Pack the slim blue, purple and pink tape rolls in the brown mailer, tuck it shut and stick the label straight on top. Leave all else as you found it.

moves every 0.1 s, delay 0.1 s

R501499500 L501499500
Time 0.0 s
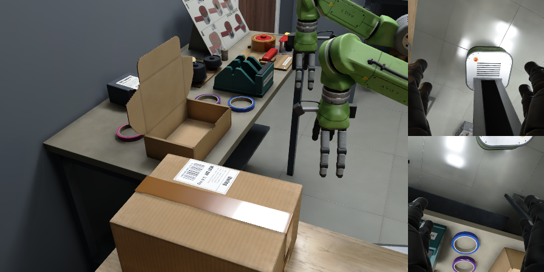C534 R573631529500600500487500401126t518426647i518574647m482574647r482426647e643595511 L568640437500600500512500599126t518574647i518426647m482426647r482574647e638596411

R493500503500498500500 L498497499501495500500
R481501507500495500500e481496506 L494494497502487501500
R466501512500491500500e469493510 L489490496503477501500
R454501517500488501500e458490514 L485487495504470501500
R447502520500486501500e452489516 L483486495505465500500
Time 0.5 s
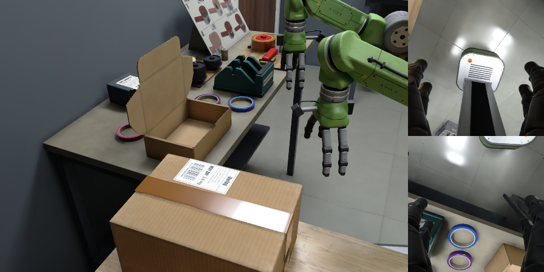C534 R562631532501600500497500400126t518426647i518574647m482574647r482426647e635593513 L565637436498600503488497599126t518574647i518426647m482426647r482574647e637596412

R445502521500486501500e449490517 L484487495505464500500e490497502
R445501521501486501500 L486487495505464501500
R446500521501486502500 L488487495504464501500e495497501
R453500518501487503500 L488487495504464501500
R462500515500490503500 L488487495505464501500
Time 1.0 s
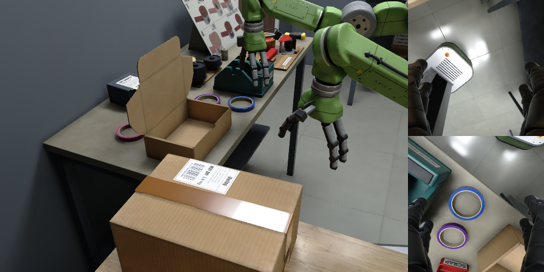C534 R533633542502600500522499403126t518426647i518574647m482574647r482426647e607586521 L556630433493599509430488570126t518574647i518426647m482426647r482574647e632596413

R476499509501494502500 L488487495505464502500e493502501
L488488495505464501500e493500501
R500499500 L488488496505464501500e492499501
R502499500500500501500 L488488496505464501500
L487487496505464501500
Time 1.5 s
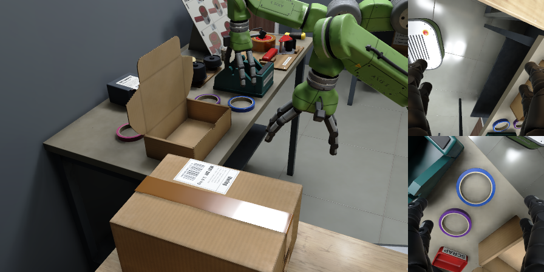C534 R524633545500600500529500404126t518426647i518574647m482574647r482426647e598583524 L549624431483598511402482511126t518574647i518426647m482426647r482574647e628597413

L486487495505464501500e488498502
L485486495504464501500e488495502
L484486495504464501500e486494503
L486487496504468501500e486495503
L489488496504475501500e488495502
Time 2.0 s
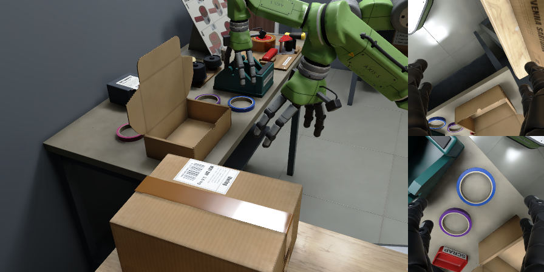C534 R524633545500600500530500404126t518426647i518574647m482574647r482426647e598583524 L541617428476597505417483447126t518574647i518426647m482426647r482574647e622596414

L493492497502484501500e491498502
L497496498501493501500e495500501
L501499500e498500500
Le499500500
hold
hold
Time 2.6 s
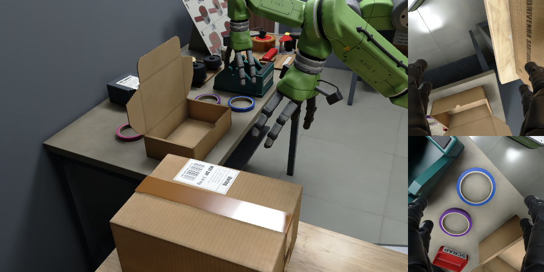C534 R524633545500600500530500404126t518426647i518574647m482574647r482426647e598583524 L538614427474597503429483432126t518574647i518426647m482426647r482574647e619594415

hold
R502499499 L502499499
hold
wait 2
R502503500t500501500i500499500m500499500r500501500
R503508500t500507502i500490503m500490503r500510503
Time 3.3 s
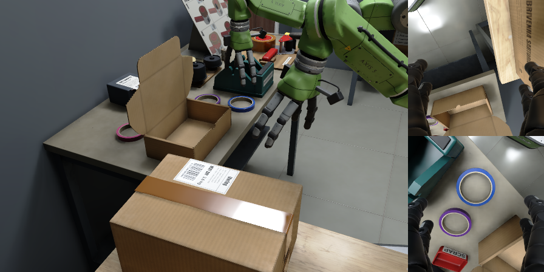C534 R524633545500600500530500404126t518426647i518574647m482574647r482426647e598583524 L538614427474597503429483432126t518574647i518426647m482426647r482574647e619594414

R503512500t500502500i500498500m500498500r500502500
R504515500t500504499i500497499m500497499r500503499
R504517500t500502499i500499498m500499498r500501498
R504518500t500503499i500497499m500497499r500503499
R504521500t500503500i500496500m500496500r500504500
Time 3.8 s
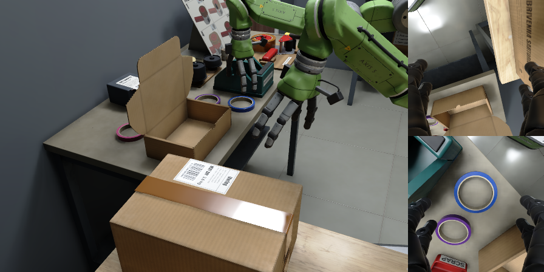C534 R526640545500600500530500404120t518432647i518567647m482567647r482433647e599587524 L538614427474597503429483432126t518574647i518426647m482426647r482574647e619594414

R504526500t500504500i500495500m500495500r500505500
R502533500t500504500
R501537500t500503500i500496500m500496500r500504500
R501530500t500503500i500498500m500498500r500502500
R502519499t500506502i500487502m500487502r500513502
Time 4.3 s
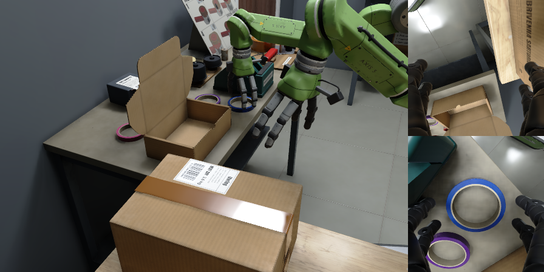C534 R527657545501600500530499404108t518438647i518561647m482561647r482439647e600593524 L538614427474597503429483432126t518574647i518426647m482426647r482574647e619594414

R501508500t500516502i500473501m500473501r500527501
Rt500499500i500499500m500499500r500501500
Rt500495498i500510498m500510498r500490498
Rt500498499i500496499m500496499r500505500
Rt500520500i500467496m500468497r500531498
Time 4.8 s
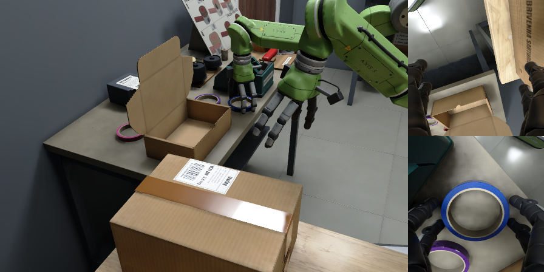C534 R527661545500600500530500404100t518441647i518556647m482557647r482443647e601595524 L538614427474597503429483432126t518574647i518426647m482426647r482574647e619594414

Rt500537497i500445487m500445488r500555489
Rt500500499i500506499m500506499r500497499
Rt500514499i500482498m500482498r500521499
Rt500528495i500462491m500462491r500542492
Rt500538492i500447482m500447483r500554485
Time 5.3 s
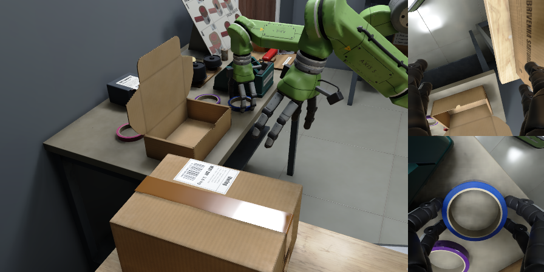C534 R527661545500600500530500404078t519451647i518545647m482546647r482450647e601595524 L538614427474597503429483432126t518574647i518426647m482426647r482574647e619594414

Rt500532495i500454487m500454488r500547490
Rt499523498i500465493m500465493r500535495
Rt499515499i500476497m500476497r500524498
Rt499508500i500485499m500485499r500515500
R501497499t500504500i500492500m500492500r500508500
R501486499t500502500i500495500m500495500r500505500
R501472500t500501500i500497500m500497500r500503500
R501457500t500501500i500498500m500498500r500502500
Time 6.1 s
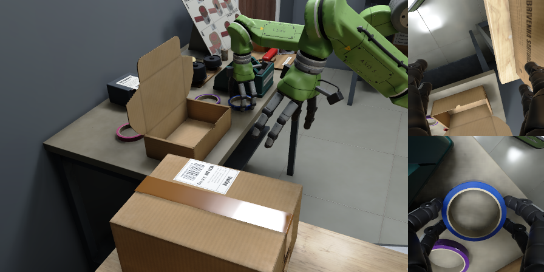C534 R527658545500600500529500404079t519450646i518545647m482546647r482449647e601595524 L538614427474597503429483432126t518574647i518426647m482426647r482574647e619594414

R502447498m500498500
R502443493500501500500t500503501i500495500m500495500r500507501
R504449485500504499500t499507501i500490500m500490500r500512501
R507465467500509499500t499511500i500485499m500485499r500517500
R511483451499514499500t499514499i500480498m500480498r500521499
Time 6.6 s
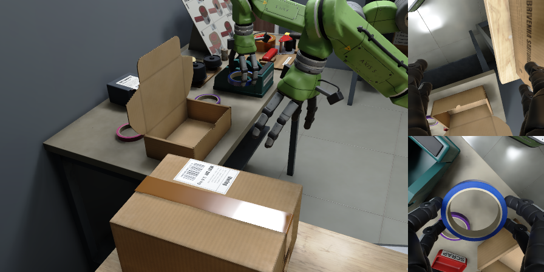C534 R527633543499600500527501404081t519449647i518546647m482547647r482448647e601586523 L538614427474597503429483432126t518574647i518426647m482426647r482574647e619594414

R513493443499517499500i500479498m500479498r500523499
R513495442500517499500i500480498m500480498r500520499
R513495441500517499500t500509500i500484499m500485499r500515500
R513496441499517499500t500506500i500488499m500489499r500511500
R512496442499517499500t500504500i500492500m500493500r500507500
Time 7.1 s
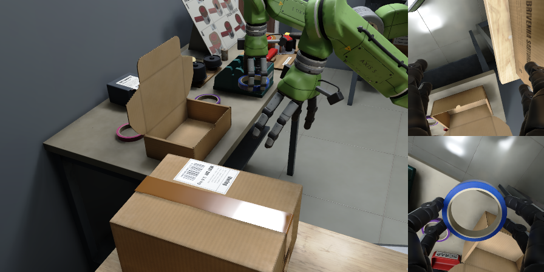C534 R534627515499600501499501400078t518451647i518545647m482546647r482450647e608588511 L538614427474597503429483432126t518574647i518426647m482426647r482574647e619594414

R512496443499517499500t500502500i500495500m500495500r500504500
R513495442499517499500t500501500i500497500m500497500r500503500
R513495444499517500500
R511495453499514500500t500503501i500495500m500496500r500507501
R508497465499510500500t499507501i500491500m500491500r500511501
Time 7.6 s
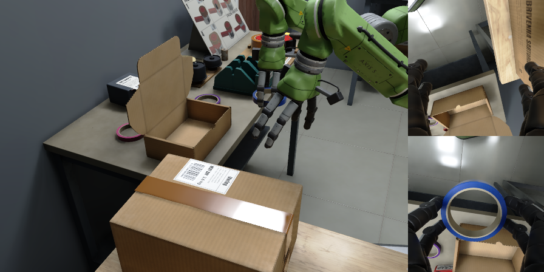C534 R541625485500600501468500405081t519449647i518546647m482547647r482448647e612590501 L538614427474597503429483432126t518574647i518426647m482426647r482574647e619594414

R504498481499505500500t499509500i500488499m500488499r500514500
R502499494t499512500i500483499m500483499r500519500
Rt500513499i500480498m500480498r500521499e505479501
Ri500481498m500482498r500519499e505479501
Rt500510500i500484499m500484499r500516500e505479501
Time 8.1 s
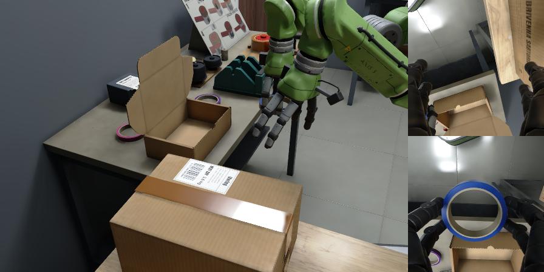C534 R544624476500600500459500409079t518450647i518545647m482546647r482450647e612590498 L538614427474597503429483432126t518574647i518426647m482426647r482574647e619594414

Rt500508500i500487499m500488500r500512500
Rt500504500i500492499m500493500r500507500 B501498502
Rt500502500i500495500m500496500r500505500 B502493506
Rt499501500i500497500m500497500r500503500 B505485513
Rm500497500r500503500 B508477520
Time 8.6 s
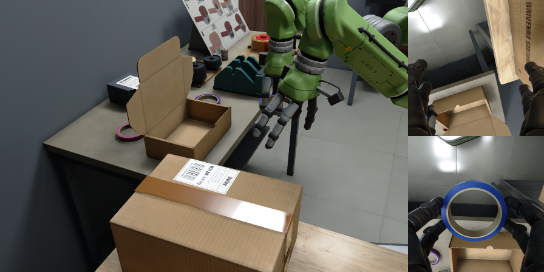C534 R543624475500600500461500408081t519449647i518546647m482547647r482448647e611590500 L538614426474597503430484430126t518574647i518426647m482426647r482574647e619594417

Rt499503500i500495500m500495500r500506501 B512469527
Rt500507500i500490500m500491500r500511501 B515462533
Rt500509500i500487499m500487499r500515500 B517455538
Rt500512500i500483499m500484499r500518500 B519449543
Ri500482498m500482499r500519499 B521445548
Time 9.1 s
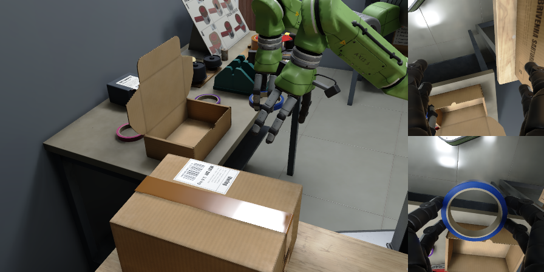C534 R537624482500600500472500404080t518450647i518546647m482547646r482449647e603590511 L537614433474597500438484423126t518574647i518426647m482426647r482574647e619594429

Ri500484499m500484499r500517500 B524441553
Rt500509500i500486499m500486500r500514500 B525438555
Rt500507500i500489499m500489500r500511500 B526435557
Rt500506500i500491500m500491500r500509500 B526433558
Rt500504500i500493500m500493500r500507500 B527432559
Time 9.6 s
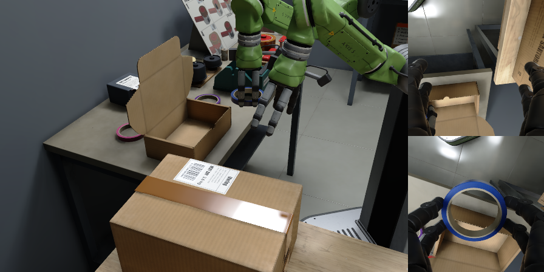C534 R524624490500600500491500400079t519450647i518545647m482546647r482449647e584590531 L535614441475597495455484412126t518574647i518426647m482426647r482574647e615594453

Ri500494500m500494500r500506500 B527433559
Rt499504500m500495500 B526436557
Rm501494500r501508501 B525438555
Rt500505501i501492500m501492500r501510501 B524441552
Rt500507501i501490500m501490500r501511501 B522445548
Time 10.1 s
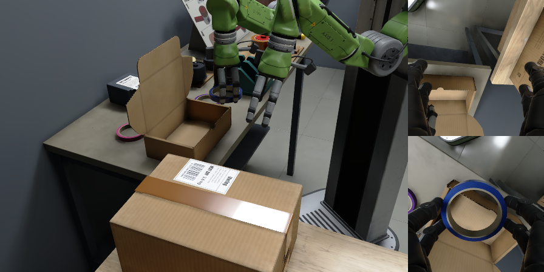C534 R509624496500600499512499401081t518449647i518546647m482547647r482448647e559590548 L529614451476597490474483405126t518574647i518426647m482426647r482574647e606594479

Rt500509500i501488499m501488499r501514500 B519450544
Rt500511500i501484499m501484499r501518500 B516456539
Rt500512499i501482498m501482498r501519499 B514462533
Rm501483499 B512469526
Rt499510500i501485499m501485500r501515500 B509477520
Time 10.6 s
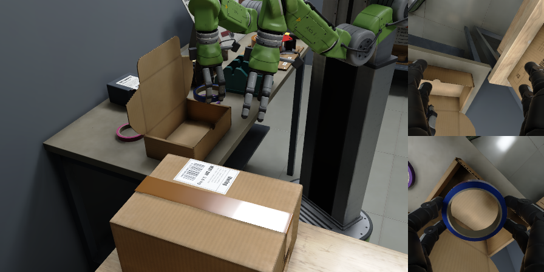C534 R498624498500600499526499404079t519451647i518545647m482546647r482450647e539590557 L525614456478597486488483402126t518574647i518426647m482426647r482574647e596594496

R502499498501501500500t499507500i501488499m501488500r501512500 B505485513
Rt499504500i501492500m501493500r501507500 B502493506
Rt500503500i501494500m501494500r501506500
Rt500503500i501495500m501495500r501505500
Rr501507500
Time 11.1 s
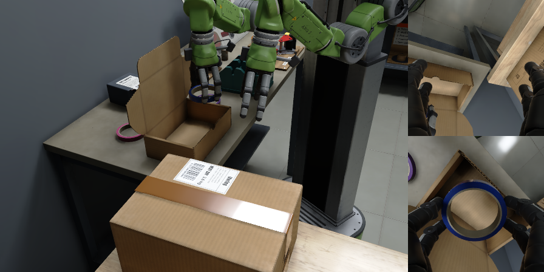C534 R496624497500600500529500404080t518449647i518545647m482546647r482449647e533589559 L524614457479597486491483402126t518574647i518426647m482426647r482574647e593594501

R500500501t500505500i501492499m501492499r501509500
Rt500507500i501490499m501490499r501512500
Rt500508500i501487499m501488499r501514500
Ri501488500r501513501
Rt499507500i501490500m501490500r501511500
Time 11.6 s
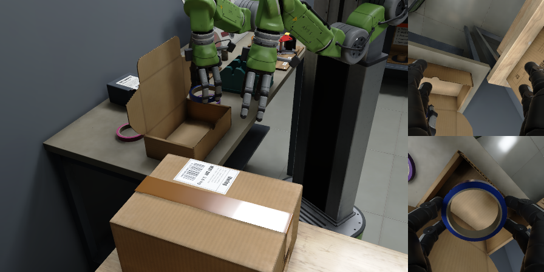C534 R496624497500600500529500404080t519450647i518545646m482546646r482449647e533589559 L524614457479597486491483402126t518574647i518426647m482426647r482574647e593594500

Rt499506500i501491500m501491500r501509500
Rm501492500r501509500
R497502500m501492500r501509500
R488510498t500505500m501492500r501509500e493503496
R479521496m501492500r501509500e489507493 Le499499499
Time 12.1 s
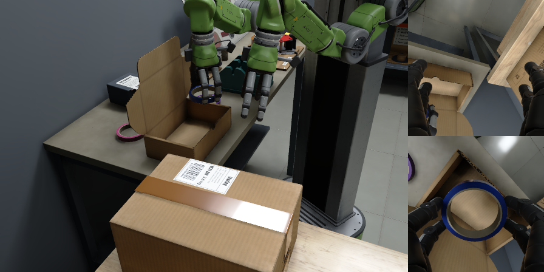C534 R495625497500600500529500404080t518450647i518545647m482547646r482449647e533590558 L524614457478597486491483402126t518574647i518426647m482426647r482574647e593594501

R472533493
R472543493t500506500m501491500r501510500
R481550496499499501500
R492550499e500518503
R499543501
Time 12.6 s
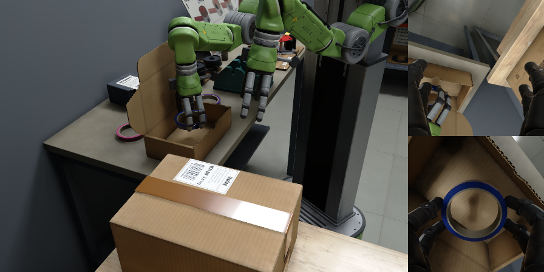C534 R483646493501600501530501404080t519449647i518545647m482547646r482449647e527597554 L524614457479597486491483402126t518574647i518426647m482426647r482574647e593594501

R501532501
R501521501
R501512501t500503500i500495500m500495500r500506500
R500505501t500501500i500499500m500499500r500501500
Rt500499500i500501500m500501500r500499500
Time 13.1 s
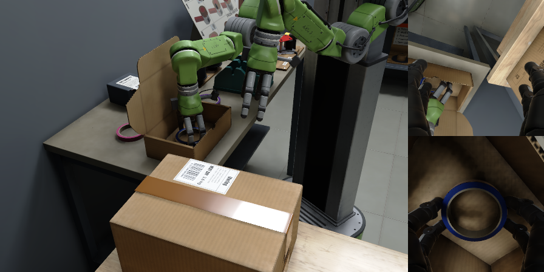C534 R483659493500600500529500404081t519449647i518546647m482547647r482448647e528602556 L524614457478597486491483402126t518574647i518426647m482426647r482574647e593594501

Rt500498500i500501500m500502500r500499500
Rt500498500i500502500m500502500r500498500
Rt500497500i500502500m500502500r500498500
Rt500494500i500510500m500508500r500493500
Rt500494500i500511500m500509500r500492500
